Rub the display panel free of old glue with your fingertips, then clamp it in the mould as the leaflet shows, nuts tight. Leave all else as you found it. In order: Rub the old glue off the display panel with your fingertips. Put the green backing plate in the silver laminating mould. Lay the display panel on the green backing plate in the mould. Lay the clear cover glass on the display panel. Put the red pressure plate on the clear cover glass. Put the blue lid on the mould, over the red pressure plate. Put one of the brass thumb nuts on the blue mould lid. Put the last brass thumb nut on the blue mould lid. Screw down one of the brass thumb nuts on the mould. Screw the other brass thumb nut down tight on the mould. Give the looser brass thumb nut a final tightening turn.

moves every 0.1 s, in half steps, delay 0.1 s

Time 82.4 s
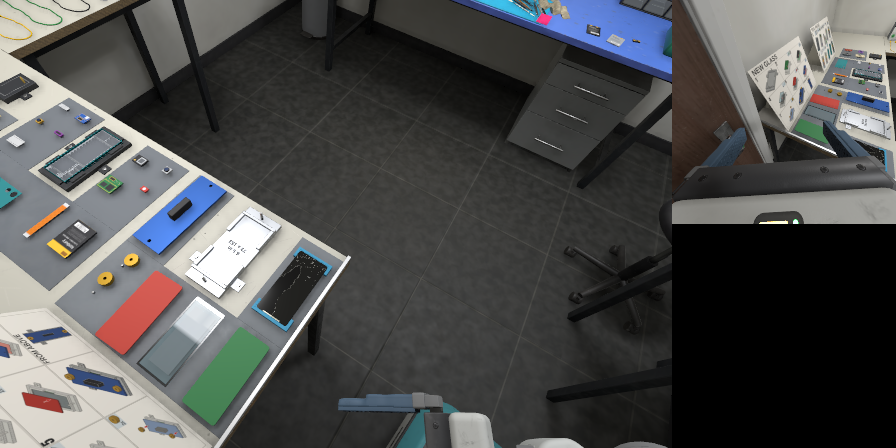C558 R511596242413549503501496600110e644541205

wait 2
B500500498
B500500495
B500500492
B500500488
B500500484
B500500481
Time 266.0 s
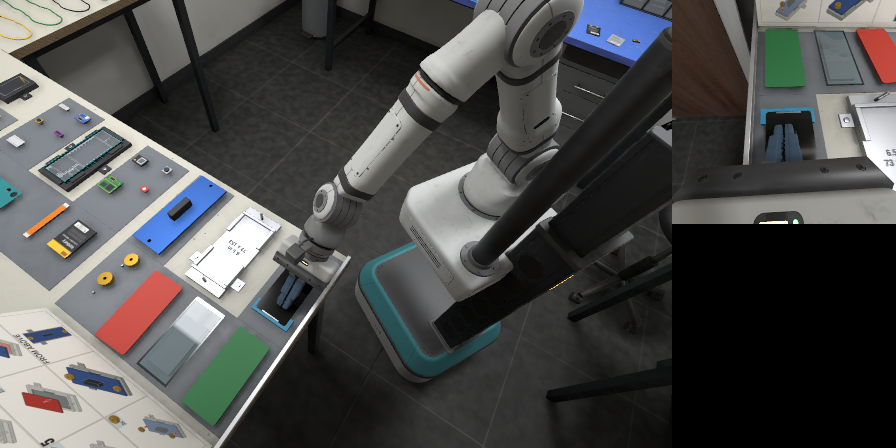C558 R486670307460575447415490551002e563554364

R457508522
R460508519
R481508508
R502508494
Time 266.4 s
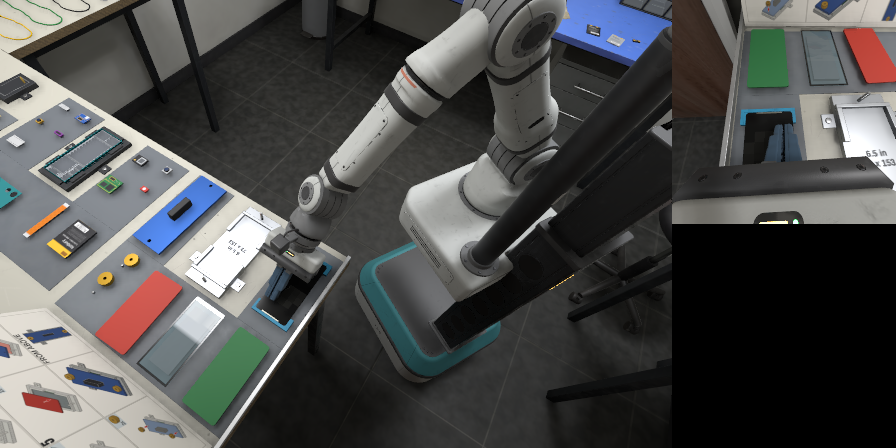C558 R480670311460575447414491551002e559556366

R520508483
R531508476
R538508474
R539508475
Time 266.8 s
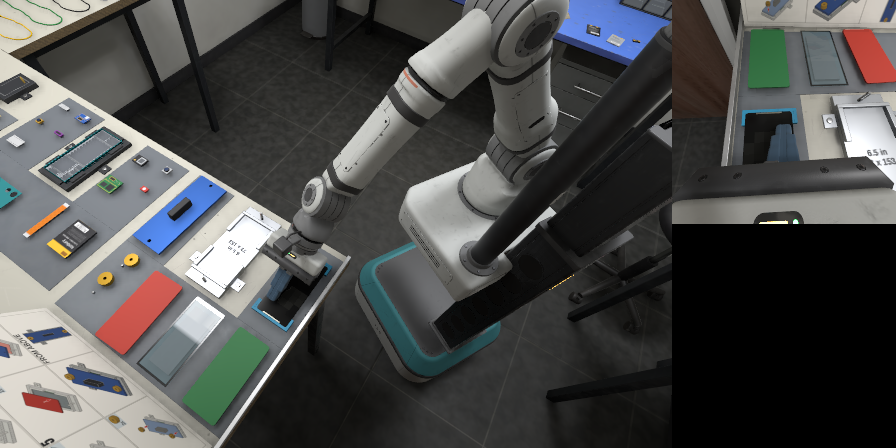C558 R482670309459575449415489552000e561555364

R539508475
R539508475
R542510473
R537510476
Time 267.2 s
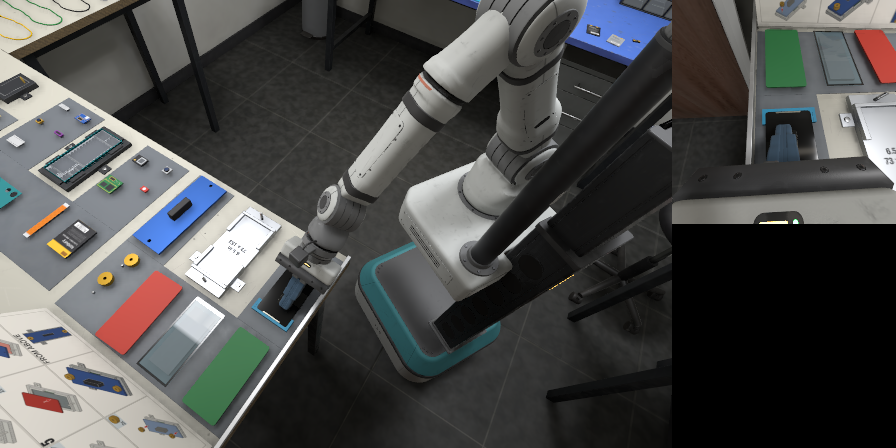C558 R489670305458575449416488552000e565553362

R518510489
R492508504
R472508514
R462508521
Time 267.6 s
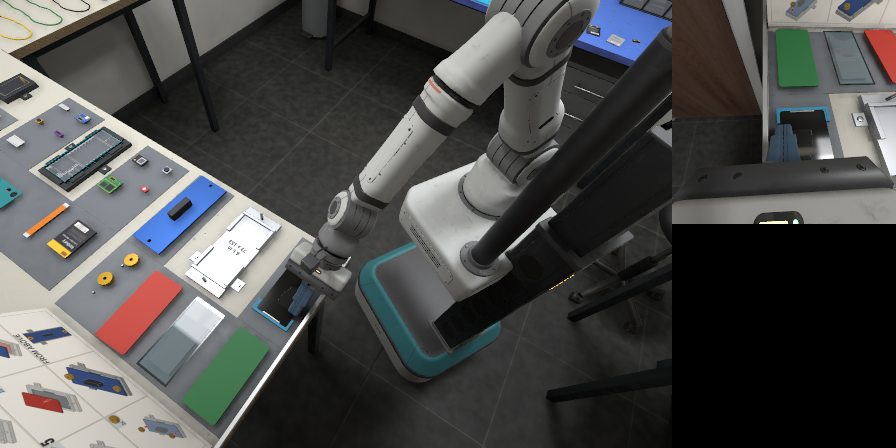C558 R492670303459575448415489552001e566553362

R461508523
R457508524
R454508525
R452508525
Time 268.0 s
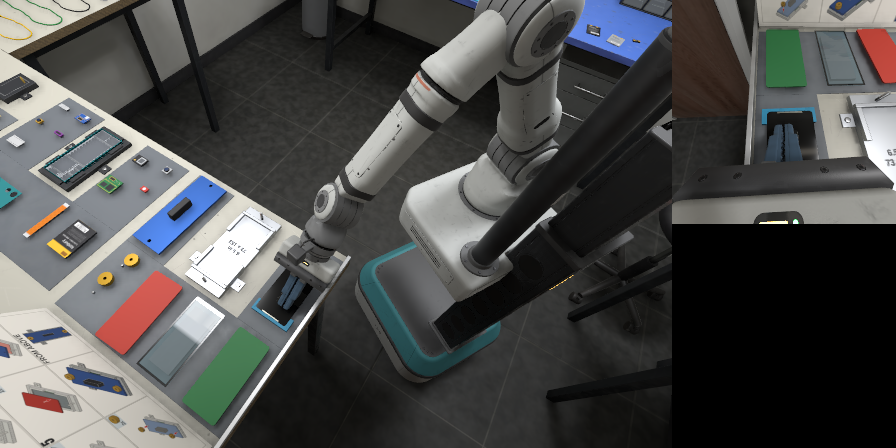C558 R487670307460575447415490551002e563554364

R452508525
R458508520
R481508508
R504508495
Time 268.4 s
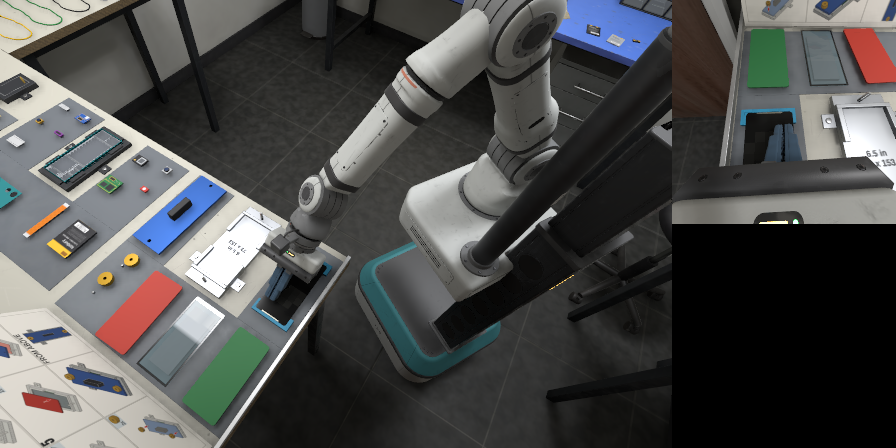C558 R480670311460575447414491551002e559556365

R520508483
R530508478
R535508475
R537508476
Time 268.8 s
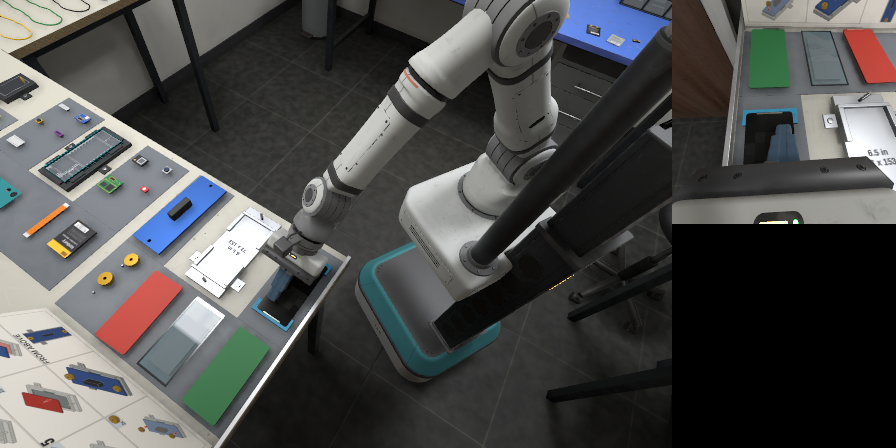C558 R482670309458575449415489552000e561555364

R537508476
R537510476
R534510477
R534510479
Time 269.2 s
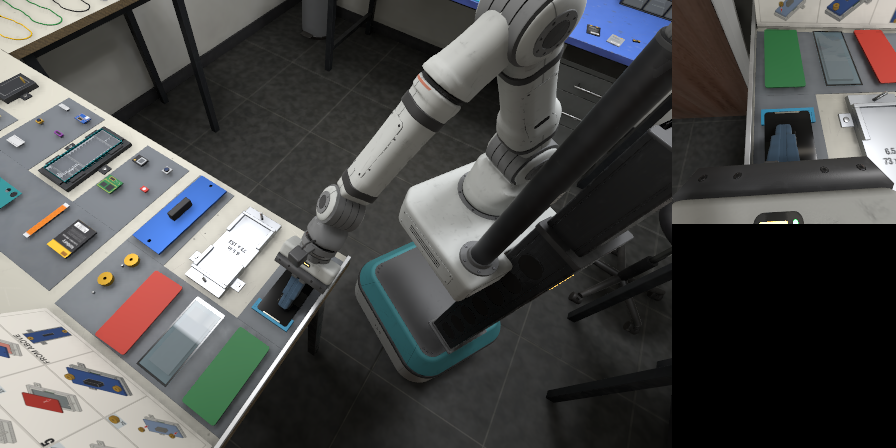C558 R488670305458575449416488552000e564554363

R524510484
hold
hold
hold
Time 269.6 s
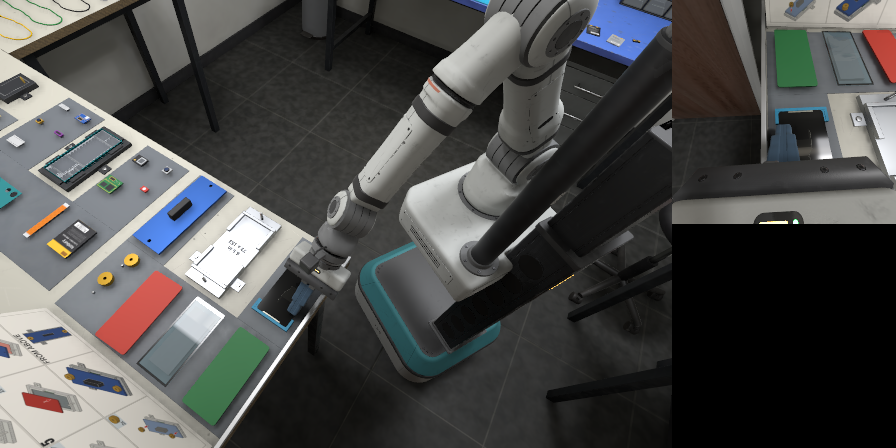C558 R492670303458575449415489552000e566553361

R490508505
R475508513
R461508523
R454508527
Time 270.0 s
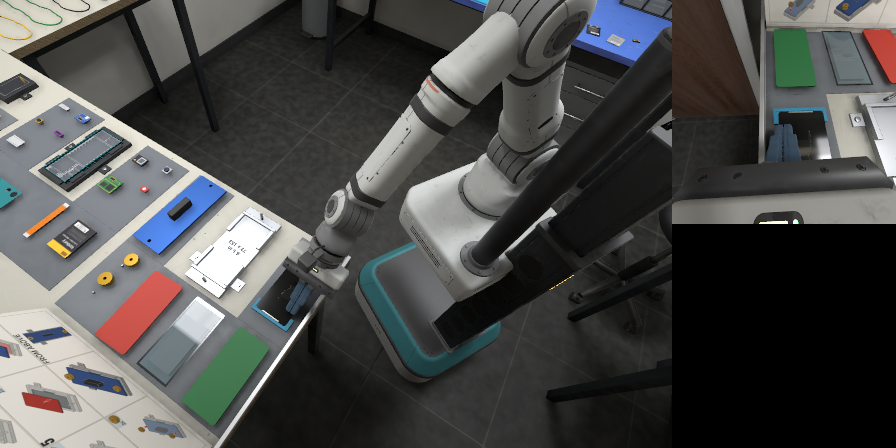C558 R491670304459575448415489551003e565553362

R449508528
R447508527
R450508526
R455508523
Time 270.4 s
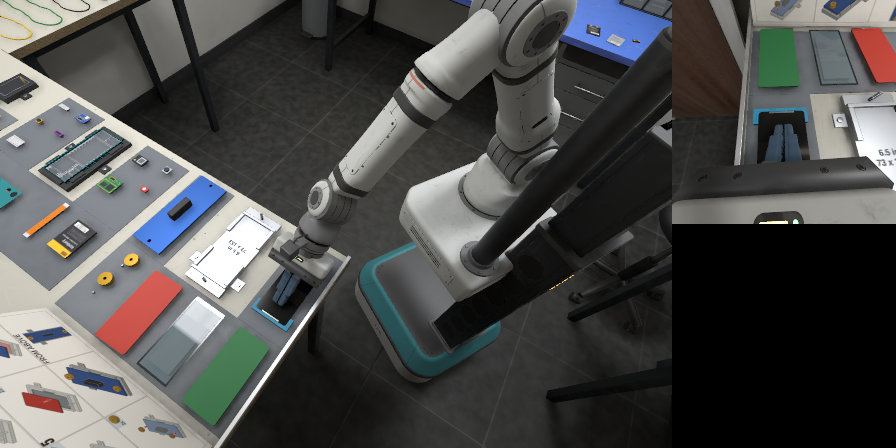C558 R484670308460575448415490551002e561555364

R476508509
R499508496
R517508485
R531508476
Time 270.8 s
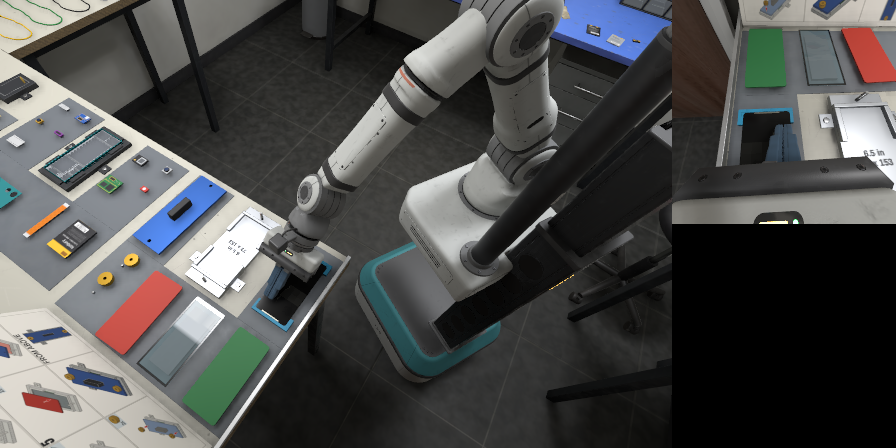C558 R480670311460575448415490552000e560556365

R538508474
R540508473
R538508474
R539508475
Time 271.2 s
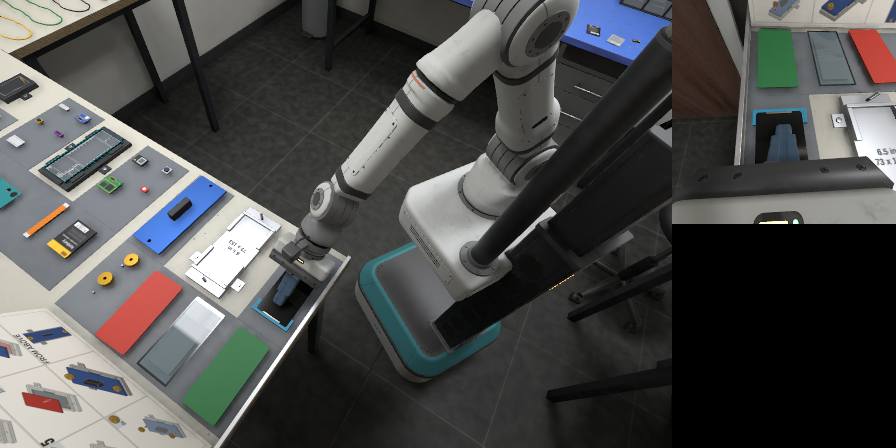C558 R485670307458575449416488552000e563554363

R540510473
R536510478
R515508492
R493508510
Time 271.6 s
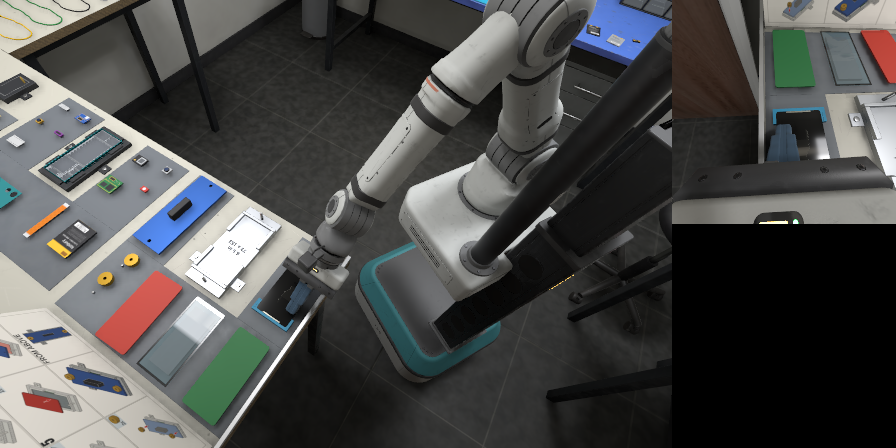C558 R492670303458575449416488552000e566553361

R478508524
R469508530
R464508533
R462508534
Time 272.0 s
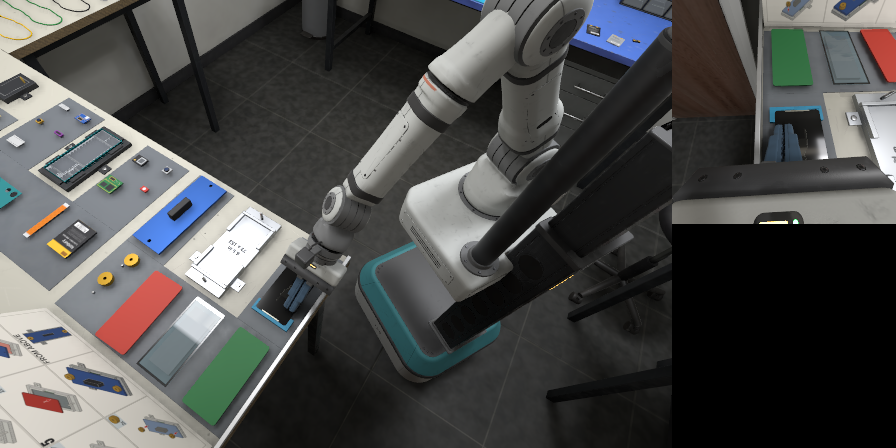C558 R490670305459575448415490551002e565553363

R459508535
R460508533
R463508532
R466508527
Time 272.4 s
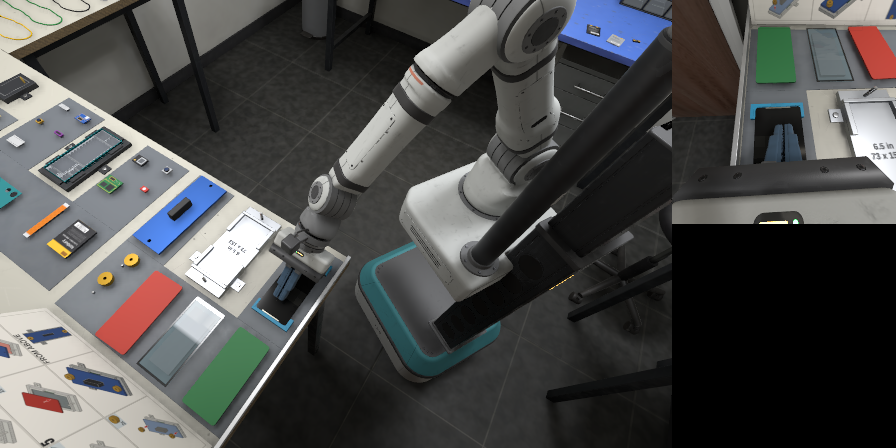C558 R484670311460575447415491551002e562554366

R488508513
R513508493
R528508484
R536508478
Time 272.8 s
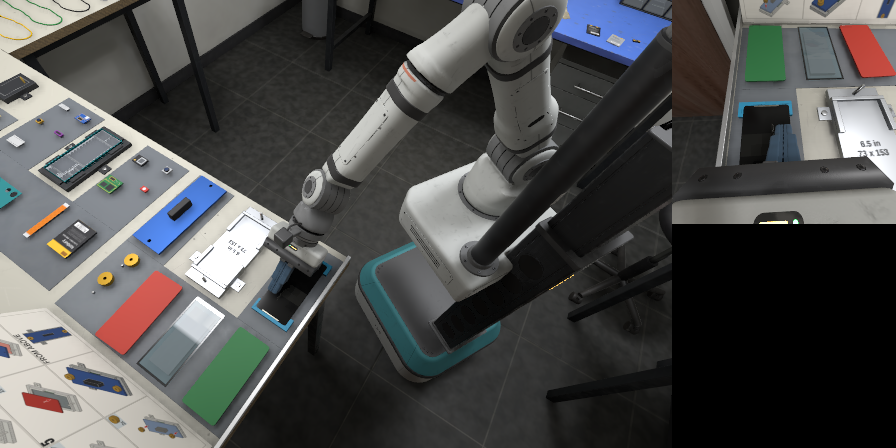C558 R482670313459575448415490552000e561554367

R539508475
R539510475
R539510475
R539510475
